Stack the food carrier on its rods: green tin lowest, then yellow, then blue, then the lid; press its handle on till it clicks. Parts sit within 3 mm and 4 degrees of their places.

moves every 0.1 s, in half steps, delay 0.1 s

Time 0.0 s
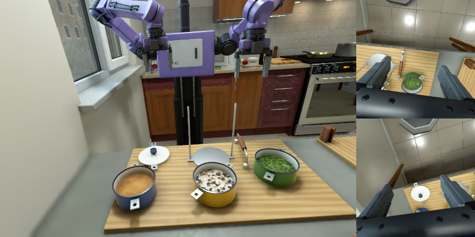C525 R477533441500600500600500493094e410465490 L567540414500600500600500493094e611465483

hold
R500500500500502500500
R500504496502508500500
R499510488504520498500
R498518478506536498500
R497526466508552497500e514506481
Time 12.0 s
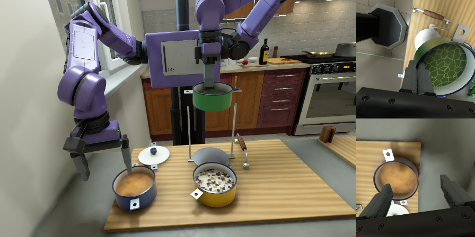C525 R450577333500600500403500477094e431485406 L523540390500600501502501400006e595459424

L492532501482490498500
L494550501484492497500
L496554500490496499500
L500546500
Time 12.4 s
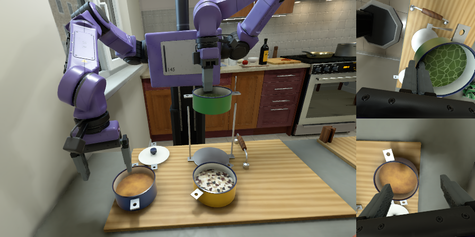C525 R450577333500600500403500477094e431485406 L522546390501600493507493400006e592459422

L500536500
L500530500
L500532502
L500546502
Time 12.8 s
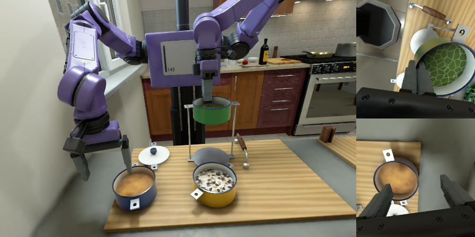C525 R450577333500600500403500477094e431485406 L522554390501600493507493401006e591460420

L500564502e481520469
L500582502e473526460
L500592500e466530457
L500598500
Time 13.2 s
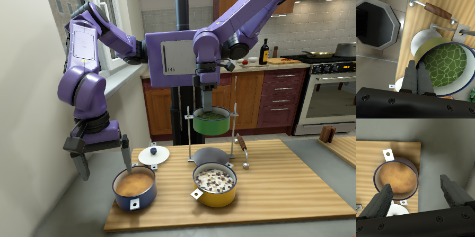C525 R450577333500600500403500477094e431485406 L522566390501600493507493401006e586464413

L500598502
L500594502
L500586502
L500568500e465534469
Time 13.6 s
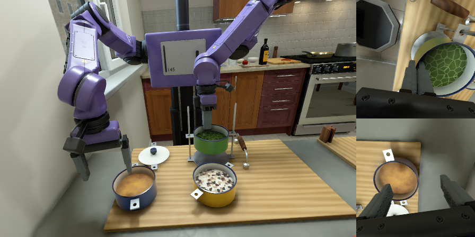C525 R450577333500600500403500477094e431485406 L522584390501600493507493400006e578470406

L500550500e476526478
L500526500e487518487
Le492506497
hold
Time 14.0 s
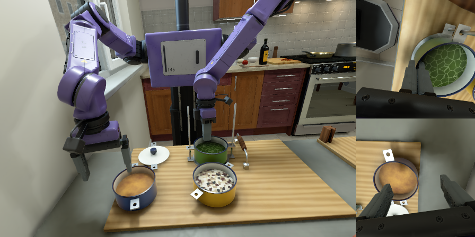C525 R450577333500600500403500477094e431485406 L522593390501600493507493401006e575474402

hold
hold
L500500500500500500530
hold
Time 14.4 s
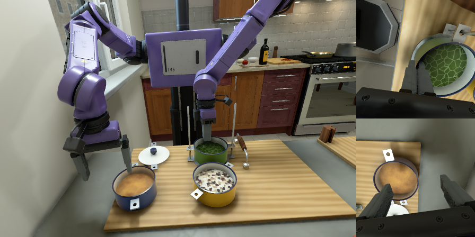C525 R450577333500600500403500477094e431485406 L522593390501600493507493401009e575474402

hold
hold
L502496500
L510468497
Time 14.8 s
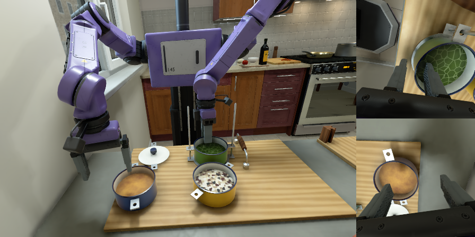C525 R450577333500600500403500477094e431485406 L522592390501600493507493401035e575474402

L519438488
L533418461
L540418432500498500500
L530428405502486500500e552500518
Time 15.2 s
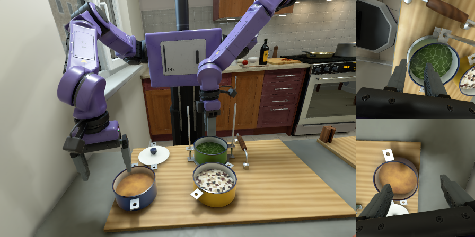C525 R450577333500600500403500477094e431485406 L526580385501600492507492401035e585469408

L510438387504472500500e516510499
L484452379506454501500e474516480
L462470379506442501500e441520467
L437500395506434503500e414532455
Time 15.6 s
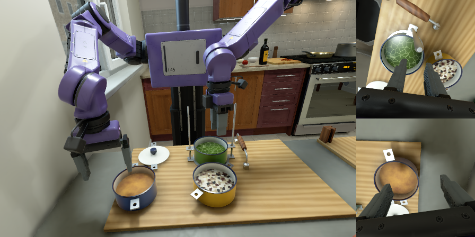C525 R450577333500600500403500477094e431485406 L526571364502600496531496405035e584472406

L422530414506432503500e400546452
L427558448504440504500e408550460
L442568477502450504500e427544472
L466552497500468502500e459528485
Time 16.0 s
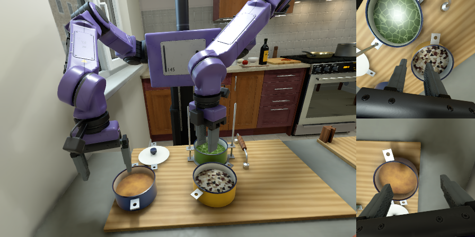C525 R450577333500600500403500477094e431485406 L514579352501600501563500423035e568480399

hold
L496508502
hold
hold
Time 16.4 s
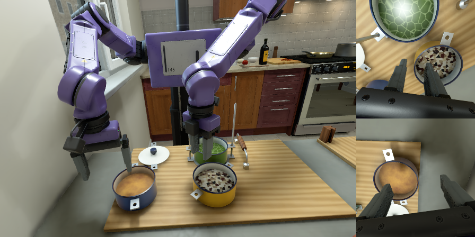C525 R450577333500600500403500477094e431486406 L512582353500600500568500427035e566482398

hold
hold
L502500500
hold
hold
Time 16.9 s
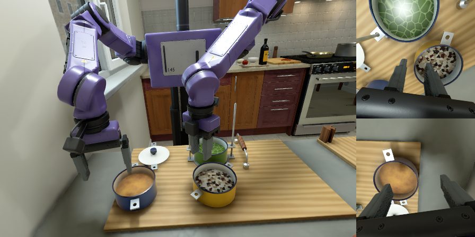C525 R450577333500600500403500477094e431486406 L512582352500600500568500427035e566482398

hold
hold
L491516491
L485530483
L485546483
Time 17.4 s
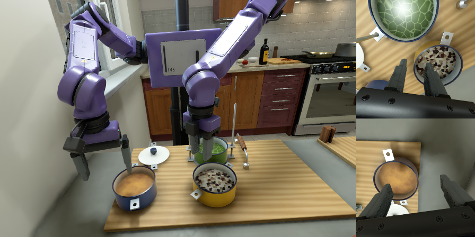C525 R450577333500600500403500477094e431486406 L511583352500600500568500427035e564484397

L489552491
L496550496
L498542500
L500530500
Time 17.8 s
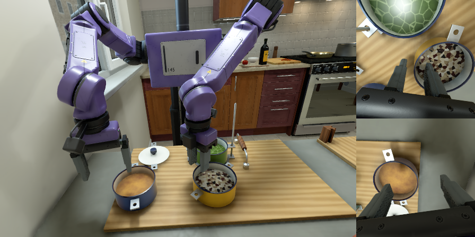C525 R450577333500600500403500477094e431486406 L509592350500600501568500427035e561490395

L500522500
L500512500
hold
hold
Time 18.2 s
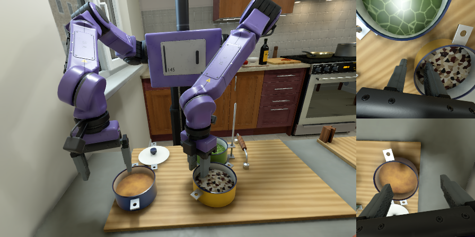C525 R450577333500600500403500477094e431486406 L509596350500600500568500427035e560491394

L500500502500500500464
hold
L500500500
hold
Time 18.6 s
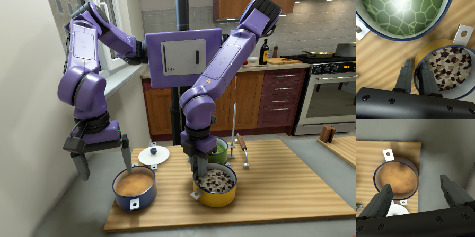C525 R450577333500600500403500477094e431486406 L509596350500600500568500427004e560491394

L500496500
L500474500
L500446500
L500410500498504500500e523450516
L503386508498510500500e530440522
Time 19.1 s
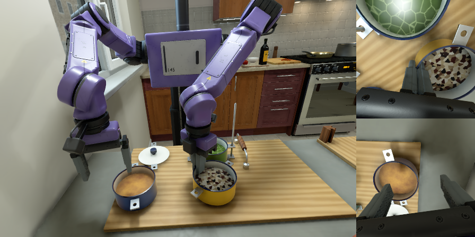C525 R450577332500600500403500477094e431486406 L509591350500600501568501427005e562487396

L508376519498522500500e541432529
L513378537498532498500e547430536
L519382553500540498500e554432542
L522386564500542498500
